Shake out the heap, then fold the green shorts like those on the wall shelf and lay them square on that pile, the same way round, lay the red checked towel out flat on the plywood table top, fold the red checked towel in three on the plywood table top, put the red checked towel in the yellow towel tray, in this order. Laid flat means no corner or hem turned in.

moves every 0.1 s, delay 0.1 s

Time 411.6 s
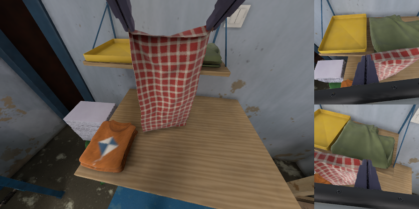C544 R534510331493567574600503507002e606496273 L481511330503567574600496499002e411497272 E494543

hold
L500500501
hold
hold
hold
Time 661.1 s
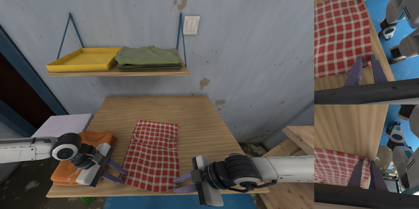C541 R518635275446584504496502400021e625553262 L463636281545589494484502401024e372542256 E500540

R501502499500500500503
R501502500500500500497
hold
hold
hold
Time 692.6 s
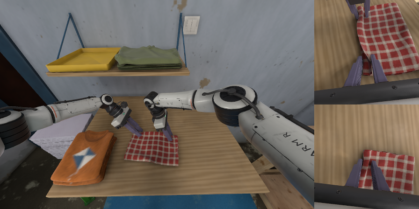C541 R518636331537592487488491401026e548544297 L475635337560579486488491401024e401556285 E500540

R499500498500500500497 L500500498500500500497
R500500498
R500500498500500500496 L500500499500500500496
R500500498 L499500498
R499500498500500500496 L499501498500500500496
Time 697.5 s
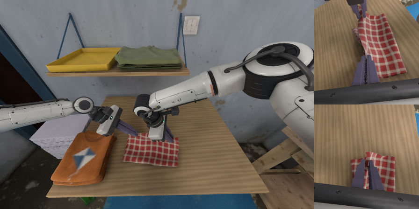C541 R517618318541590510486518403011e554523296 L473617324563577506486519403003e380545268 E500540

R501510507499500500500 L501511508499500501500
R501511507498500501500 L501511508498500501500
R502512506496500501500 L501511508497499501500
R502512506495500501500 L501511508496499500500
R501512505495500501500 L501511507495500500500e511504510
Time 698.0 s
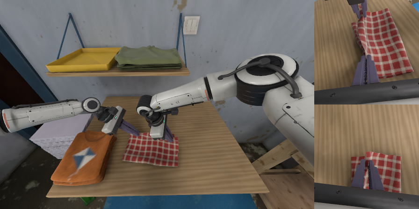C541 R517624322541591506486513402011e553528297 L474623329562578503486515402003e384548273 E500540

R500511505495500501500 L501512506495500501500
R500511504495500501500 L501511507495500501500
R500511503494500501500 L501512506494500501500
R501511503493500501500 L501511506494500501500
R501510502493500501500 L501510505494500502500
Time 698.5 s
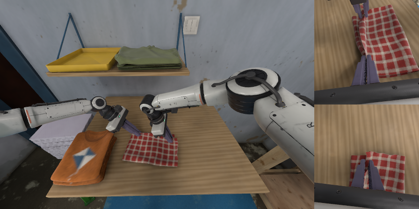C541 R518630324539592496486502401011e552535298 L474630332562579495486505401003e391552278 E500540

R500508501494500501500 L500508503494500502500
R500506501496500501500 L500506503496500501500
R500504501497500501500 L500505502497500500500
L500503501
R500501500
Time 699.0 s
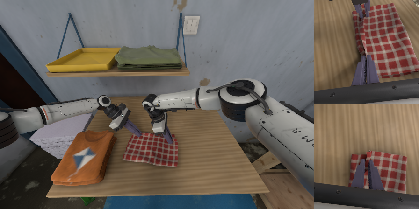C541 R518634325538592487486492401011e550541298 L474634334560579487486495401003e397555282 E500540

hold
hold
hold
R499500501501499500500
R497500501502499500500
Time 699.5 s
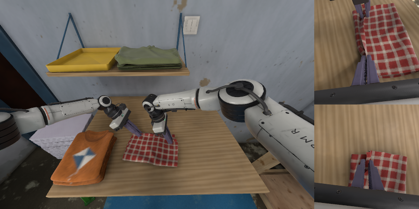C541 R518635325538592487486492401011e550541298 L474634334560579487486495401003e397555282 E500540

R496500501503499500500
R496500501
R497500501502500501500
R497500501502500501500
hold
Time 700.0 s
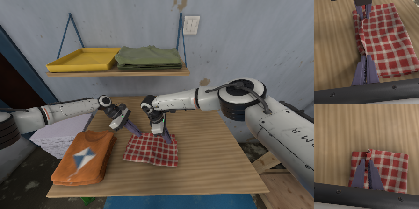C541 R516635325537592491487496401010e550540297 L474634334560579487486495401003e398555282 E500540

hold
hold
R500500501501499500510
R500500502502499500509
R501499502503500500500
R501499503504500500507
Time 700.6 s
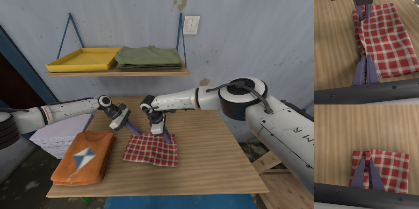C541 R515634326537593493488497401012e550539298 L474634334560579487486495401003e397555282 E500540

R500499504505499500500
R500499504506499500517
R500498505506499501500
R501498505505499501517
R501499505504499500500
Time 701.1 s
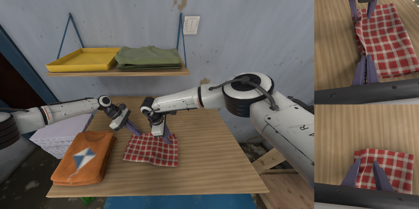C541 R516634328537593503490507401037e552536298 L474634334560579487486495401003e397555282 E500540

R501499506503499499509
R500499505502499499500
R500499504502500500500
R501499503502500500500
R501499503
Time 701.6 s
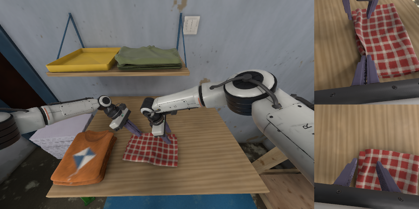C541 R516633331537593509491513401056e552535298 L474634334560579487486495401003e397555282 E500540

hold
R500500500500500500503
hold
hold
hold
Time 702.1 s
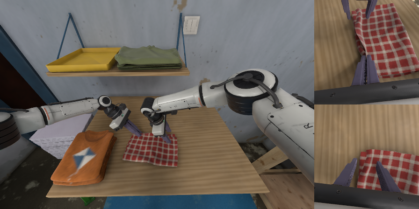C541 R516633331537592510491514401059e552535298 L474634334560579487486495401003e397555282 E500540

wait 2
R500501501
R500501501499500500496
R500501501497500500500
R500500501495500501494
R500501501494500501500
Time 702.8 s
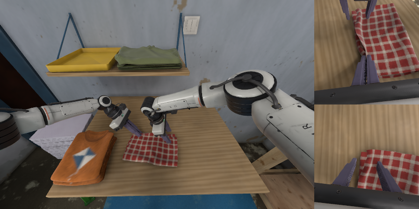C541 R516633332537593508491512401059e551536298 L474634334560579487486495401003e397555282 E500540

R500501501494500501500
R500501501494500501497
R500502501495500501500
R500503501495500500500
R500504501495499500500
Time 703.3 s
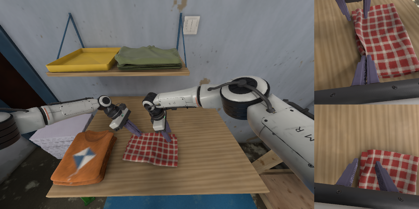C541 R516634332535594498491501400050e551539298 L474634334560579487486495401003e397555282 E500540

R500504500496499500500
R500503500496500500500
R500503500
R500503500499500500500
hold
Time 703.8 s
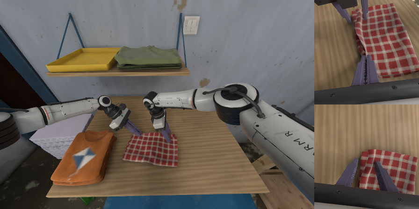C541 R516636332535593490491493401050e548543297 L474634334560579487486495401003e397555282 E500540

hold
R500501500499500500497
R500501499499500501495
R500502499499500501500
R500502498
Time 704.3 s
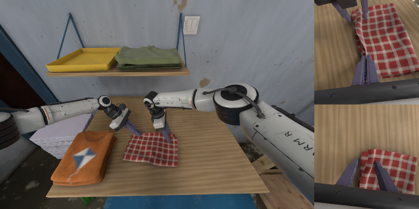C541 R516636332535593490491492401049e548543297 L474634334560579487486495401003e397555282 E500540

R500502497498500500496
R500502496497500500491
R500502496
R500502496498500500495
R500502495497500500500
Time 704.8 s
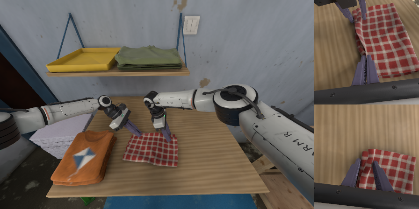C541 R516636331535593488491490401031e548544297 L474634334560579487486495401003e397555282 E500540

R500502495497501500496
R500503495
R500503495498500500497
hold
R500503496497500500500
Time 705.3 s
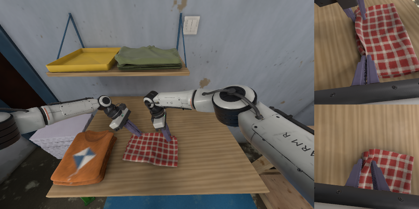C541 R516636331534593485491488401026e547544297 L474634334560579487486495401003e397555282 E500540

hold
hold
R500503495499500500497
R500503495499500500504
R500503495498500501505
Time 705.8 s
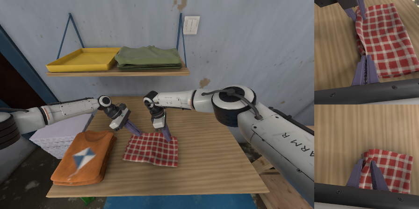C541 R516636330534593484491487401020e547545297 L474634334560579487486495401003e397555282 E500540

R501503497499500500505
R501502497
R501502497500500500496
R500502497499500500500
R500502497499500500497
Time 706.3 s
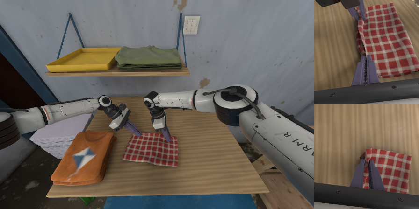C541 R516636329534593484491486401013e548544297 L475634334560579487486495401003e397555282 E500540

hold
R500502498500500500495
R500502497500500500495
hold
R501502499
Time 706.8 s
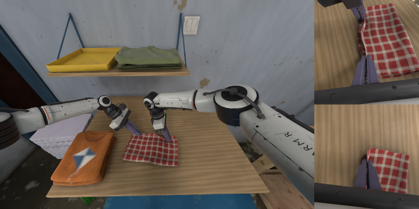C541 R516636328534593484491486401004e548544297 L474634334560579487486495401003e397555282 E500540

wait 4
R501501499 L500499499501500500500
R501499498501501499500 L500497498502500500500
R501496498504502498500 L499494497503500499500
R501494498506502498500 L499492497505500499500
R501492498507502498500 L499490496506500499500
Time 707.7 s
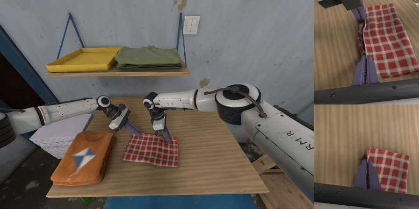C541 R516635327535593485489489401004e549543297 L474632333561579489485498401003e395554281 E500540

R501491497508503498500 L499489495506500499500
R501489496508502497500 L499489494506500499500e486491490
R500488494507501497500 L499489494506500499500e488490492
R500488493507501498500e502483499 L498489493505500499500
R501487494507500498500e502480498 L498488493505500499500
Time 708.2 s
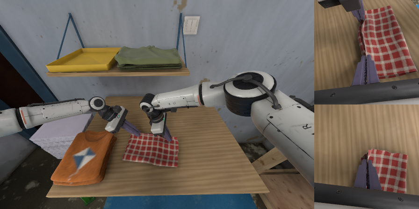C541 R516630325538592498486503401003e552535298 L474627331562579499486510402003e388549276 E500540

R501486493506500498500 L498488493505500499500
R500487492506500498500 L499489493504500499500
R500487492504500499500 L499489493503500499500
R500488491502500499500 L498489492
R499488491502500499500 L498489492501500500500
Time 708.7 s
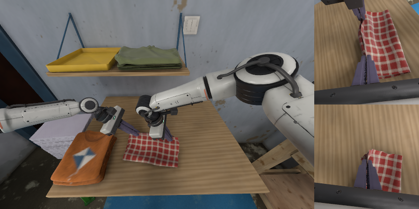C541 R516622321540591508486515402003e553526297 L473621327563577505486518403003e382546270 E500540

R499488491 L499490492501500500500
R500489492501500499500 L499491493501500500500
R500492493 L499492495501500500500
R500493495 L499494496
R500495496501500500500 L499496497
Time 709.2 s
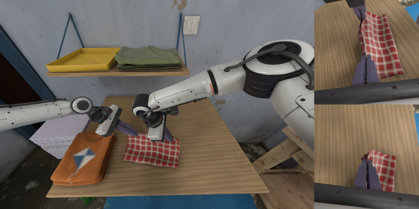C541 R516616316541590511486518403003e553521296 L473615323563577507486520403003e379544267 E500540

R500498498 L499498498
L500499499
hold
hold
hold
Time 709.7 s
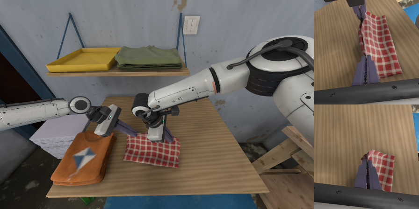C541 R516615316541590512486519403003e554520295 L473614322563577507486520403003e378543266 E500540

R500497497 L499497498
R500493495499500500500 L499493496
R500489493 L499489493
R500487492499500500500 L499487491499500500500
R500484489 L498485489498500500500
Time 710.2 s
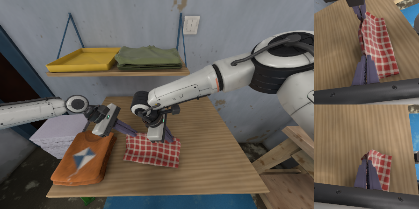C541 R516612313541591511486518403003e555518295 L473611319563577507486520403003e377542265 E500540

R499482488498501499500 L498483488497500501500e496488494
R499481488 L498481487497500501500
R500481487498500500500 L499480486497500501500
R500480487497499500500 L499480486496499500500
R500479488497498500500 L499480486495499500500
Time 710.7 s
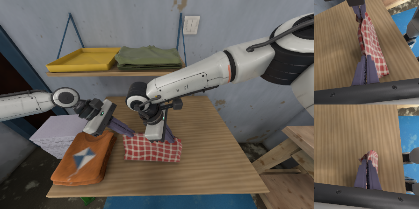C541 R515602307541591508486515402003e557512293 L472601312563578503487515402003e375537261 E500540

R500479490497498500500 L498480487495499501500
R501479491496498500500 L499480488495498501500
R501478493497498499500 L500480489495497500500
R501479495499497498500 L500479491495497500500
R501481497500497498500 L500481494495497500500
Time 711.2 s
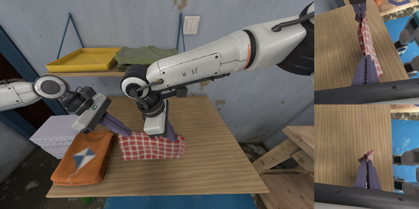C541 R515590302540591505490510401003e559507291 L472590306562578499491506401003e373534258 E500540

R502484499500498499500 L501484495496498500500
R502487500500498499500 L501488496497499500500
R501490499 L500490497498499499500
R500495499
L499499500500500500500
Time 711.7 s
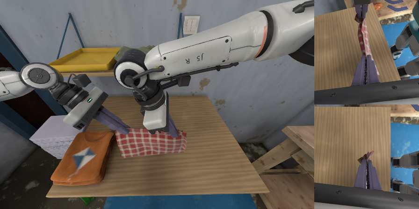C541 R516582301541591507494510401003e560503289 L472582304563577497495501400003e372532257 E500540

L500500500
hold
hold
hold
hold
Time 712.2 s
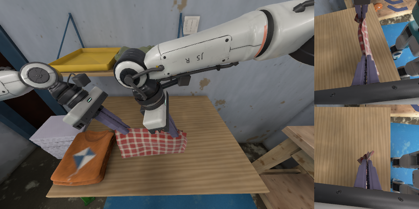C541 R516582301541591507494510401003e560503289 L472582304563578497494501400003e372532257 E500540

hold
hold
hold
hold
hold
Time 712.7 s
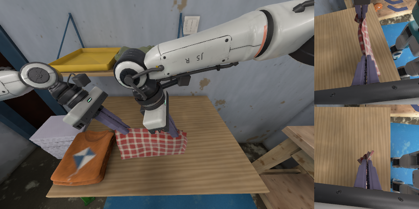C541 R516582301541591507494510401003e560503289 L472582304563578497494501400003e372532257 E500540

hold
hold
hold
hold
hold
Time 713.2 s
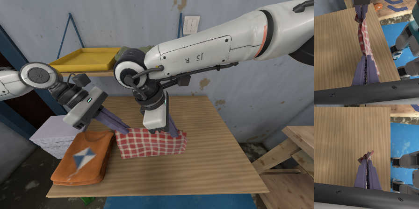C541 R516582301541591507494510401003e560503289 L472582304563578497494501400003e372532257 E500540

hold
E501500
E511499
E533496
E564493
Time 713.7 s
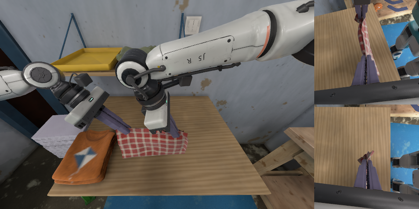C541 R517582301542591506492510401003e562503287 L474582304563578495492501400003e373532260 E501540

E595490
E623487
E642485
E653483
E653483
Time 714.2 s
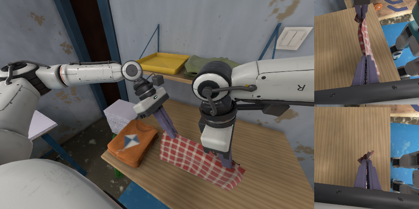C537 R556584278538591482438510422003e586504242 L522584305550578461438501421003e414534324 E535536

E644484
E625487
E598490
E565493
hold
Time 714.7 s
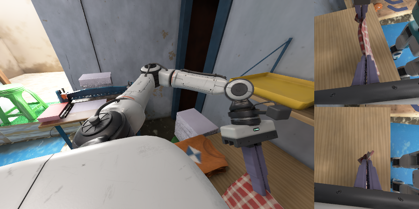C533 R578586229518591462403510480003e577506182 L569586271513578438402501480003e498536355 E575532

hold
hold
hold
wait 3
E494500
E476498
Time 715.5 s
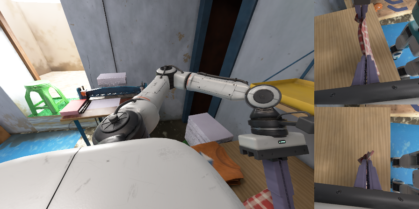C532 R578586222514591461401510488003e574507176 L573586266508578437401501487003e508536355 E580531

E449495
E418492
E389489
E366487
E349486
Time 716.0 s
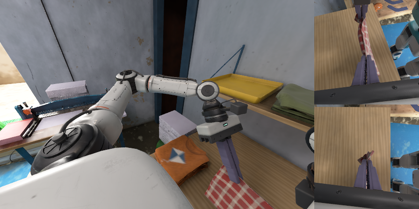C530 R573587251528591469413510452003e586508207 L552587289531578445412501452003e460537349 E558529

E341485
E340485
E349486
E365487
E389490
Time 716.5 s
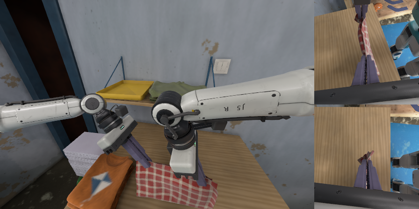C525 R528589296542591500478510403003e570510277 L486589306562578487478501402003e380539276 E509525

E418492
E451495
hold
hold
hold
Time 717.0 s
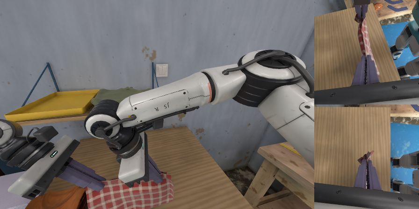C523 R501590301539591515513510401003e547511298 L458590295562578509514501401003e369540230 E489523

hold
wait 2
R501496501500499500500 L500496499e501495500
R501490502e501493496 L501491499499499500500
R501485502501497499500 L501486498498497499500
R501482503502496499500 L501483497498496498500
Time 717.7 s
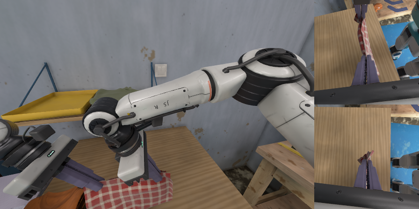C523 R500588302539591515515510402003e547509297 L457588295562578509515500401003e369538229 E489523

R501478504503495499500 L501479496497495498500
R501475505503495499500e503482488 L502476497496495498500
R501473505503495499500e502477484 L503474497497495498500
R501473505503494499500e503480485 L502474497497495498500
R501473507503494499500e504481485 L503474497497495497500
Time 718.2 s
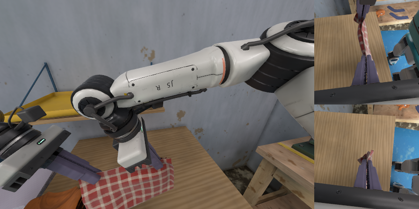C523 R501576304538590523524515404003e549501292 L459576293564576511524494403003e369535227 E489523

R502473509503494499500e504481484 L504474499497494497500
R502474510503494499500e505484486 L504474500497493497500
R502475512503494499500e505486486 L505474502497493497500
R501475514503493499500e505485485 L506474503497493497500
R501475514503493499500e506488487 L506474504498493497500
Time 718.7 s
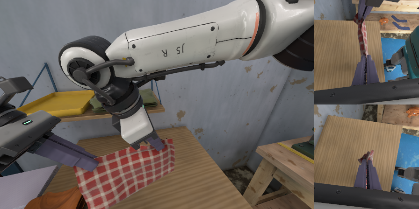C523 R501561309536588532535519408003e552492284 L461562293567573515535487407003e369531227 E489523

R502475514503493499500 L506474504498492497500
R502475514504493499500 L506474504498492496500
R501475514504493500500 L506473505498492496500
R501475514503493500500 L506474505498492497500e504487501
R502475514503494499500 L506475504498493497500e505485500
